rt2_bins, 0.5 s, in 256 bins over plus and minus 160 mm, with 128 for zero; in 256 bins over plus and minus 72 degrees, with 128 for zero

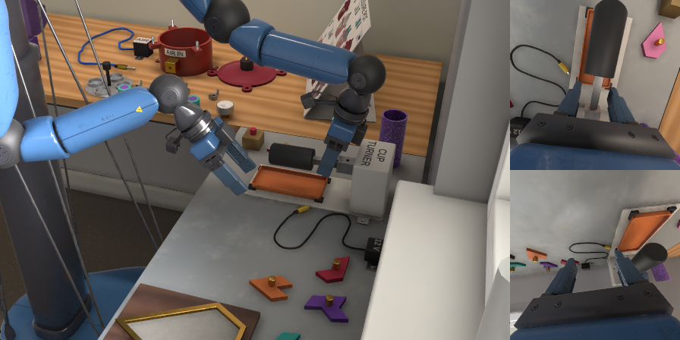R 451 -48 99, 64 7 -77, -11 99 0, 70. L 598 77 82, -27 0 -96, 0 100 0, 49. Base. Camera 788 -1021 820, -25 79 -57, 95 30 0

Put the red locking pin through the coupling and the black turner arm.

0 101 201 124 126 131 170 149 135 131 151 127 126 128 26 128 128 128
